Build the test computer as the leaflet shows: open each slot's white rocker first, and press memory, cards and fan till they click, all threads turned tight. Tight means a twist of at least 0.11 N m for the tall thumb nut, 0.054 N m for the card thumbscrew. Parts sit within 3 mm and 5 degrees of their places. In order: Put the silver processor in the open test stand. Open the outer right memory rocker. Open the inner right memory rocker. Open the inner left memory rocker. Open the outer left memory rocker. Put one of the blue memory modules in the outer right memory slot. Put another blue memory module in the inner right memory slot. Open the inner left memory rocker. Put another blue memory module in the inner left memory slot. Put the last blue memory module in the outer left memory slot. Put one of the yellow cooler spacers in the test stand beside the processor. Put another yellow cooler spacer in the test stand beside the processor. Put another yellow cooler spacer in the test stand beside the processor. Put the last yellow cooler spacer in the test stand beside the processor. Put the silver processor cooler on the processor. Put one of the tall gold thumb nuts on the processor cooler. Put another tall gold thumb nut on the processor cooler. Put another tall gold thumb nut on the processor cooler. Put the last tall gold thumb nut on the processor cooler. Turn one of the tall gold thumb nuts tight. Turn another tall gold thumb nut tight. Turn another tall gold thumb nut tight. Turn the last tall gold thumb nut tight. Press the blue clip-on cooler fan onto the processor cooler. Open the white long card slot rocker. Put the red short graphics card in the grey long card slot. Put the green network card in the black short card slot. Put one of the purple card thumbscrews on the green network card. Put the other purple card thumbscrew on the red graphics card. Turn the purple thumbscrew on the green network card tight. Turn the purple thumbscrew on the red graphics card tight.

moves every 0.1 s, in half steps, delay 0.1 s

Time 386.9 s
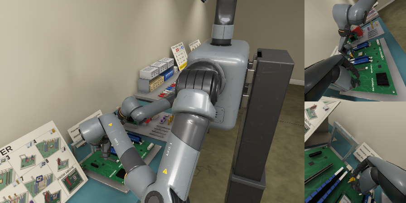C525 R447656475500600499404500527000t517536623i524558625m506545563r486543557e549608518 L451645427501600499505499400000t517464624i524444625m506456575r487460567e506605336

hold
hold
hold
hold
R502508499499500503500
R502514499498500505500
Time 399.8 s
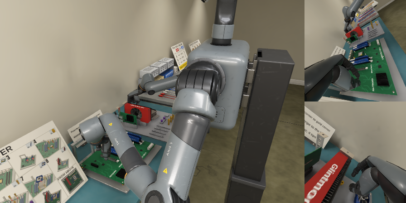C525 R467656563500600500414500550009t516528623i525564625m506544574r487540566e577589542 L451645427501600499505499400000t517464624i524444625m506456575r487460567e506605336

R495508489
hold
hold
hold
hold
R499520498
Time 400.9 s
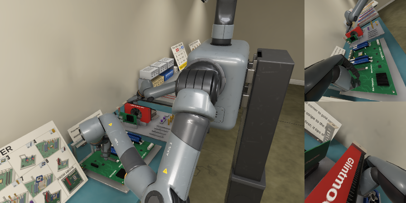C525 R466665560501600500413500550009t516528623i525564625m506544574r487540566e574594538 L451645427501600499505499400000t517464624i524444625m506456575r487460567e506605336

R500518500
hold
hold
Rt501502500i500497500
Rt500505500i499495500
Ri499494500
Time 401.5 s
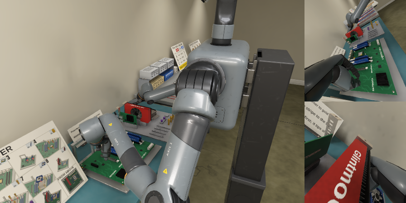C525 R465669560500600501413500550008t517529623i525563625m506544574r487540566e573596537 L451645427501600499505499400000t517464624i524444625m506456575r487460567e506605336

Rt500504500i500494500
Rt500504500i499494500
Rt501500500i500498499
Rt501504499i500495498r500500499
Rt501508497i499492496m500500497r500500497
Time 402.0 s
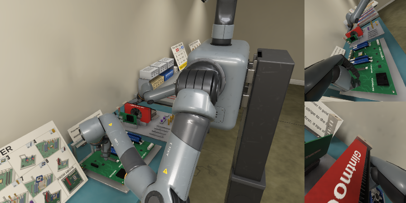C525 R466669560500600501413500550002t517532624i524557625m506544574r487540566e573596537 L451645427501600499505499400000t517464624i524444625m506456575r487460567e506605336

R500498500
R500492500t501508498i499492497m500500497r500500497
R500486500m500500497r500500497
R500482500m500500497
R500482500m500500497r500500497
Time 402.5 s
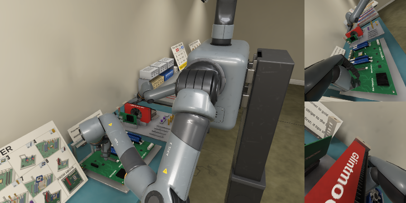C525 R466667560500600500413500550000t516534623i524556625m506544570r487540562e574595537 L451645427501600499505499400000t517464624i524444625m506456575r487460567e506605336

hold
Rm500500497r500501497
R499498498
hold
Rm500500497r500501498
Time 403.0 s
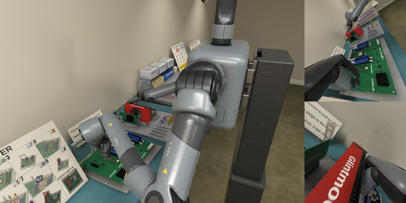C525 R466665560500600500413500550000t516534623i524556625m506544566r487541558e574594538 L451645427501600499505499400000t517464624i524444625m506456575r487460567e506605336

hold
hold
R498472501500498500500
R498442501500496500500
R501422502500494500500
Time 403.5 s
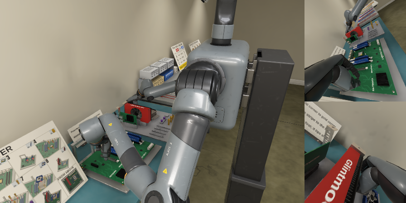C525 R465661560500600501413500549000t516534623i524556625m506544563r487542556e575593539 L451645427501600499505499400000t517464624i524444625m506456575r487460567e506605336

R502418499500494500500e514454529
R501426497500496500500
R499442494497496499500
R497452488497496499500
R496456482500496500500
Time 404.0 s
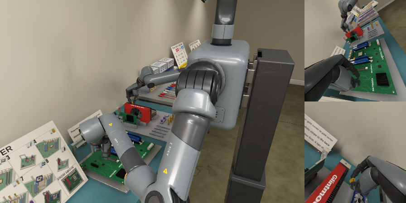C525 R466642560500600500411500545000t516534623i524556625m506544563r487542556e578584545 L451645427501600499505499400000t517464624i524444625m506456575r487460567e506605336

R496464473500496500500
R496470469
R493478463500498500500
R492484457500496500500
R492492451
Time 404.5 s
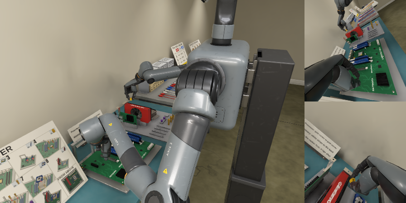C525 R464634551500600500409500542000t516534623i524556625m506544563r487542556e578581546 L451645427501600499505499400000t517464624i524444625m506456575r487460567e506605336

R491498444500496500500
R490506438500494500500
R488512430500494500500
R485518418499494498500
R484524408500492500500t503508498m500501500r500501500e471530481
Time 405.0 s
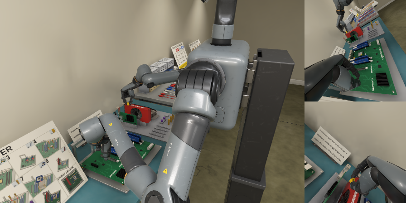C525 R461635534500600500408500538000t516534623i524556625m506544563r487542556e574586544 L451645427501600499505499400000t517464624i524444625m506456575r487460567e506605336

R483526401500492500500
R483528401500492500500
R485528401500492500500
R485528401500492500500
R483528406498494501500
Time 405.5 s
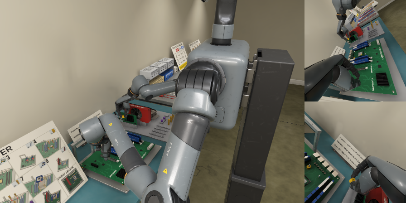C525 R457642507500600501405500531000t517534623i524557625m506545563r486543556e565596537 L451645427501600499505499400000t517464624i524444625m506456575r487460567e506604336

R485530414498494501500e464528467
R490528434500494500500
R492524453
R495526467500498500500
R497528479
